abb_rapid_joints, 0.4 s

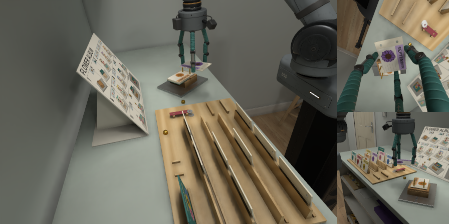R joints -39 96 32 86 -20 73 -60, 402 -239 137, 0 0 -100, 29 96 0, 87. Torso joints 748. Camera 606 514 461, -9 -81 -58, -98 17 -9
MoveAbsJ [-38.6,95.6,31.6,86.4,-20.4,73.0,-60.2], vmax, fine, tool0;
g_MoveTo 87.1;
Set_torso [747.8];

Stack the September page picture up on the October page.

MoveAbsJ [-30.6,88.4,36.6,77.7,-22.0,77.9,-101.6], vmax, fine, tool0;
g_MoveTo 76.0;
Set_torso [748.7];
